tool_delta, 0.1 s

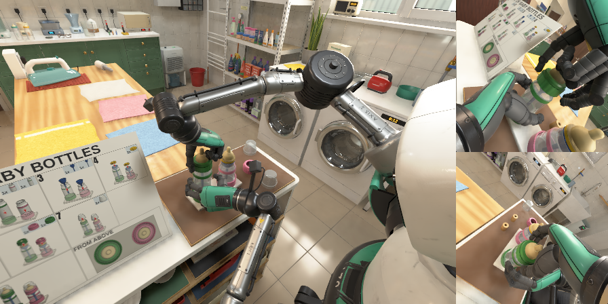R -47 394 460, -2 100 0, 69 1 73, 65, tips 15 7 124, 24 86 125, 6 87 125, -10 40 66, -21 39 59. L -46 464 458, -37 34 86, 92 0 40, 64, tips 15 -7 125, 24 -86 125, 7 -86 125, -10 -40 66, -22 -39 60. Base. Camera 1420, 4 61 79, 100 -6 0

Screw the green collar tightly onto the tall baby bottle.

R502499500500500500490t500505500i500494500m500495500r500500499l501500500 L500498502500500500492t500497500i500505500m500505500r500500500l500500500 B500500500
